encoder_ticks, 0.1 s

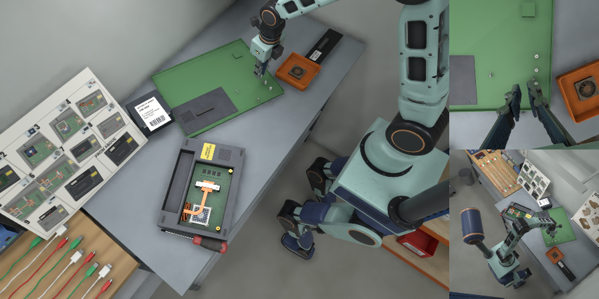R joints 3 25 -3 111 -5 38 6, 507 -64 88, 10 -9 -99, -13 -99 7, 15. Torso joints 356. Base. Camera 177 574 884, 27 -36 -89, -79 -61 0
2078,2330,2014,3313,1988,2478,2116,15,356,0,0,2048

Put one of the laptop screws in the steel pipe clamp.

1930,2295,1915,3421,1898,2276,2327,21,356,0,0,2048
